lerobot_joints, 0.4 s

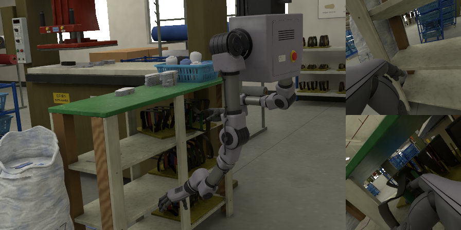R joints 11 25 75 107 -52 -4, 557 -242 765, 11 98 -19, 99 -11 3, 67, tips 15 7 125, 25 97 127, 5 80 125, -15 89 122, -36 85 109. L joints -8 -2 45 -119 -22 161, 377 215 450, 35 -13 -93, -71 -68 -17, 96, tips 15 12 123, 26 -105 124, 5 -106 125, -16 -106 122, -40 -102 103. Torso joints 361. Base. Camera -931 1529 1270, 68 -70 -20, -72 -69 -6
{"right_j1.pos": 11.3, "right_j2.pos": 25.2, "right_j3.pos": 75.4, "right_j4.pos": 106.6, "right_j5.pos": -52.2, "right_j6.pos": -4.5, "right_grip.pos": 70, "right_thumb_x.pos": 15.0, "right_thumb_y.pos": 6.5, "right_thumb_z.pos": 124.7, "right_index_x.pos": 25.1, "right_index_y.pos": 97.2, "right_index_z.pos": 126.5, "right_middle_x.pos": 5.0, "right_middle_y.pos": 79.8, "right_middle_z.pos": 125.5, "right_ring_x.pos": -14.5, "right_ring_y.pos": 88.8, "right_ring_z.pos": 121.8, "right_little_x.pos": -36.1, "right_little_y.pos": 85.1, "right_little_z.pos": 109.1, "left_j1.pos": -8.1, "left_j2.pos": -1.5, "left_j3.pos": 45.3, "left_j4.pos": -119.4, "left_j5.pos": -22.0, "left_j6.pos": 160.8, "left_grip.pos": 100, "left_thumb_x.pos": 15.0, "left_thumb_y.pos": 12.0, "left_thumb_z.pos": 123.1, "left_index_x.pos": 25.9, "left_index_y.pos": -105.4, "left_index_z.pos": 124.4, "left_middle_x.pos": 5.0, "left_middle_y.pos": -106.2, "left_middle_z.pos": 125.3, "left_ring_x.pos": -16.1, "left_ring_y.pos": -106.4, "left_ring_z.pos": 121.7, "left_little_x.pos": -39.7, "left_little_y.pos": -102.0, "left_little_z.pos": 103.2, "t1.pos": 361.5, "forward.pos": 0.0, "left.pos": 0.0, "turn_left.pos": 0.0}

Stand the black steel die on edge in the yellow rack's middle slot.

{"right_j1.pos": 26.2, "right_j2.pos": 22.1, "right_j3.pos": 53.7, "right_j4.pos": 105.9, "right_j5.pos": -58.0, "right_j6.pos": -13.0, "right_grip.pos": 54, "right_thumb_x.pos": 16.6, "right_thumb_y.pos": 42.4, "right_thumb_z.pos": 117.8, "right_index_x.pos": 28.1, "right_index_y.pos": 86.2, "right_index_z.pos": 128.5, "right_middle_x.pos": 5.0, "right_middle_y.pos": 70.9, "right_middle_z.pos": 124.2, "right_ring_x.pos": -17.5, "right_ring_y.pos": 83.8, "right_ring_z.pos": 121.8, "right_little_x.pos": -37.0, "right_little_y.pos": 84.1, "right_little_z.pos": 109.6, "left_j1.pos": -8.1, "left_j2.pos": -1.5, "left_j3.pos": 45.2, "left_j4.pos": -119.5, "left_j5.pos": -21.9, "left_j6.pos": 161.0, "left_grip.pos": 100, "left_thumb_x.pos": 15.0, "left_thumb_y.pos": 11.9, "left_thumb_z.pos": 123.1, "left_index_x.pos": 25.9, "left_index_y.pos": -105.4, "left_index_z.pos": 124.4, "left_middle_x.pos": 5.0, "left_middle_y.pos": -106.2, "left_middle_z.pos": 125.3, "left_ring_x.pos": -16.1, "left_ring_y.pos": -106.4, "left_ring_z.pos": 121.7, "left_little_x.pos": -39.7, "left_little_y.pos": -102.0, "left_little_z.pos": 103.2, "t1.pos": 361.6, "forward.pos": 0.0, "left.pos": 0.1, "turn_left.pos": 0.0}
